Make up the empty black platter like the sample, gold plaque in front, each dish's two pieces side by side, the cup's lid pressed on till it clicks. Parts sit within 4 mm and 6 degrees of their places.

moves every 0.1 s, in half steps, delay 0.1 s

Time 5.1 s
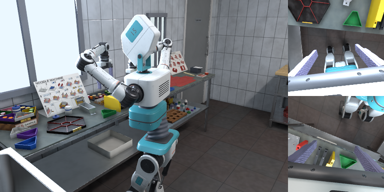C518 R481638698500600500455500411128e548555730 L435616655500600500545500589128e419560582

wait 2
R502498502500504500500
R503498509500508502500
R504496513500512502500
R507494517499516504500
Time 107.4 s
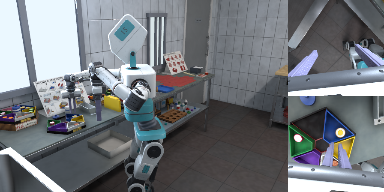C518 R372669667500600500593500536022e408609736 L439631560500600500485500599128e489592512

R523486607500492498500
R523486609500492500500
R521486609500494500500
R517486608500494498500
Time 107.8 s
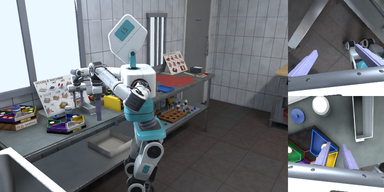C518 R377665691499600499591501542038e419608756 L439631560500600500485500599128e489592512

R515486608500492498500
R513486607502492498500
R513486609502492498500
R509486609500492500500
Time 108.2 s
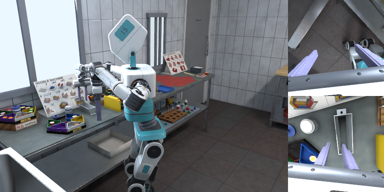C518 R380662715500600500588500547038e433607770 L439631560500600500485500599128e489592512

R507486608500492500500
R505486610502492500500
R503486610502492500500
R501486609500492500500
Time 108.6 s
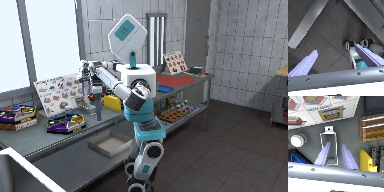C518 R381659739500600499585501552038e446606778 L439631560500600500485500599128e489592512

R499486609500492500500
R497486609502492500500
R495486611502492500500
R493486610502492500500
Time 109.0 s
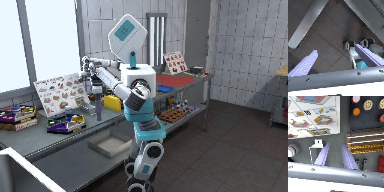C518 R381656763500600499582501557038e452605780 L439631560500600500485500599128e489592512

R491490608502494500500
R490512600502494500500e496496499
R492542588502494500500e494500499
R494574562502494500500e498508502
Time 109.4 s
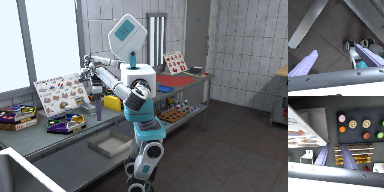C518 R379657786500600499579501561038e452605780 L439631560500600500485500599128e489592512

R494594536e502514502
R496584515e502510502
R497560506
R498532500
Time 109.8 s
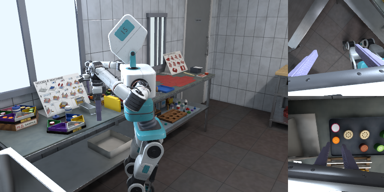C518 R378674793500600499578500563038e452607780 L438631560500600500485500599128e489592512

hold
hold
hold
R498516500
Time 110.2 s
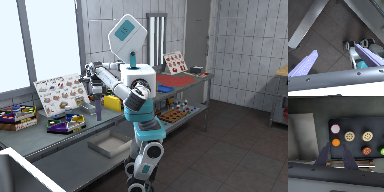C518 R378677793500600500578500563038e452607780 L439631560500600500485500599128e489592512

R498534500
R498536498
R498526498
R500514500
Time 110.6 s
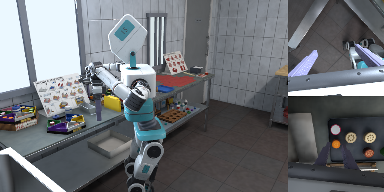C518 R377683793500600500578500563038e451609780 L438631560500600500485500599128e489592512

R502506500502500500500
hold
R500500500500500500497
R500498500500500500496
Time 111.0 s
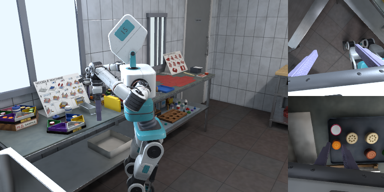C518 R378684793500600500578500563038e451609780 L439631560500600500485500599128e489592512

hold
R500500500500500500497
hold
R500500500500500500497
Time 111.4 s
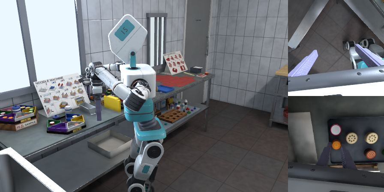C518 R378684793500600500578500563031e451609780 L439631560500600500485500599128e489592512

hold
hold
R498496500
R498478500
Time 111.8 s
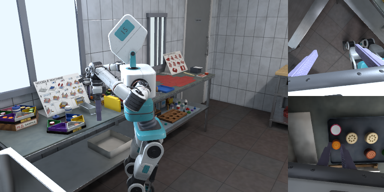C518 R378684793500600500578500563029e451609780 L439631560500600500485500599128e489592512

R500458500500500500496
R502450500500500500509
R500452500
R500470500
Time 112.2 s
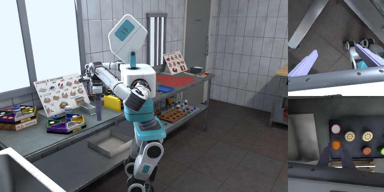C518 R378674793500600500578500563029e452607780 L439631560500600500485500599128e489592512

hold
hold
hold
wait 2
R500478500
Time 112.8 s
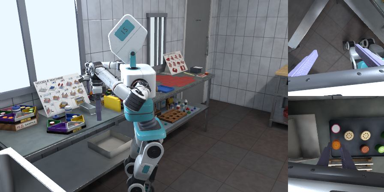C518 R378673793500600500578500563029e452607780 L439631560500600500485500599128e489592512

R501454496500498500500
R500426488
R500410476500494502500
R500416451498488502500
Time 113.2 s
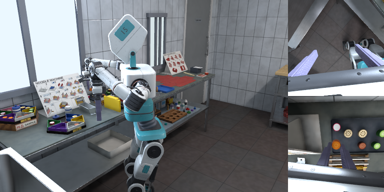C518 R377658790499600500576501565029e451605780 L439631560500600500485500599128e489592512

R501436427496484501500
R503468407496478501500
R502496397495476503500
R501510393493476503500
